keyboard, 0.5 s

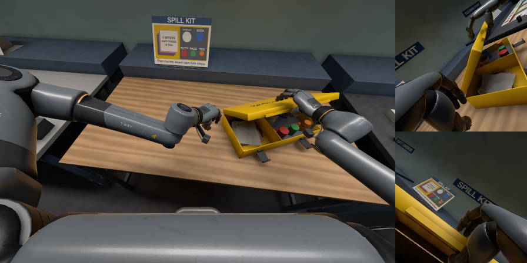R 361 399 413, -17 80 57, -23 -60 77, 44, tips 17 16 123, 26 77 125, 6 77 125, -15 77 121. L 62 444 350, 17 96 21, -64 27 -72, 23, tips 17 -27 123, 25 -67 124, 6 -67 124, -13 -40 67. Base. Head 0 55. Camera 655, 0 82 57, 100 0 0

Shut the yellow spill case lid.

R> d10 f37 s32 i8 j2 x2 thumb -1 1 1
